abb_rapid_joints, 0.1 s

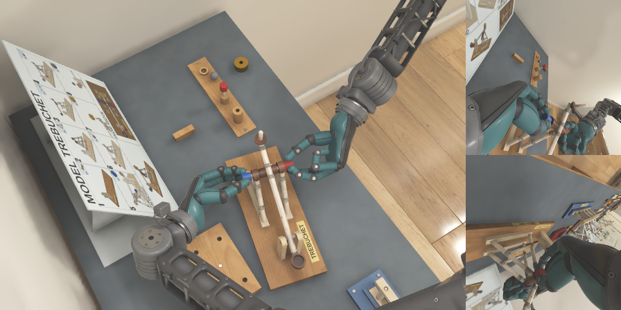R joints 39 45 -89 116 -4 -5 -68, 391 55 141, 77 64 0, -55 67 -50, 8, tips 15 35 124, 25 59 125, 6 55 125, -10 43 56. L joints 37 31 -47 60 121 -85 11, 471 121 139, -77 -64 -1, -56 66 50, 8, tips 16 -36 124, 25 -59 125, 6 -58 125, -10 -43 57. Torso joints 473. Base. Camera 288 535 1108, 20 -42 -89, -93 -36 -4
T_ROB_R: MoveAbsJ [39.0,45.1,-88.6,116.3,-4.0,-5.4,-68.1], vmax, fine, tool0;
T_ROB_R: g_MoveTo 7.7;
T_ROB_R: Set_thumb [15.0,34.6,123.9];
T_ROB_R: Set_index [24.7,59.2,125.1];
T_ROB_R: Set_middle [5.6,55.4,124.7];
T_ROB_R: Set_ring [-10.1,43.0,55.9];
T_ROB_L: MoveAbsJ [36.8,31.2,-47.1,60.2,121.0,-85.5,10.8], vmax, fine, tool0;
T_ROB_L: g_MoveTo 7.9;
T_ROB_L: Set_thumb [16.0,-35.6,123.8];
T_ROB_L: Set_index [24.8,-58.9,125.2];
T_ROB_L: Set_middle [6.0,-58.2,124.9];
T_ROB_L: Set_ring [-10.1,-43.0,56.6];
Set_torso [472.5];
Set_base [0.0,0.0,0.0];

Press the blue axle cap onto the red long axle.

T_ROB_R: MoveAbsJ [39.3,44.5,-88.7,115.6,-3.8,-5.4,-68.0], vmax, fine, tool0;
T_ROB_R: g_MoveTo 0.0;
T_ROB_R: Set_thumb [18.3,59.5,113.9];
T_ROB_R: Set_index [21.7,45.9,120.1];
T_ROB_R: Set_middle [5.3,45.0,119.4];
T_ROB_R: Set_ring [-10.1,42.6,56.1];
T_ROB_L: MoveAbsJ [36.2,31.5,-47.1,61.5,120.9,-84.9,11.3], vmax, fine, tool0;
T_ROB_L: g_MoveTo 0.0;
T_ROB_L: Set_thumb [18.9,-61.1,113.0];
T_ROB_L: Set_index [20.7,-43.9,119.2];
T_ROB_L: Set_middle [5.8,-45.2,118.9];
T_ROB_L: Set_ring [-10.0,-42.1,56.4];
Set_base [0.1,-0.1,0.0];
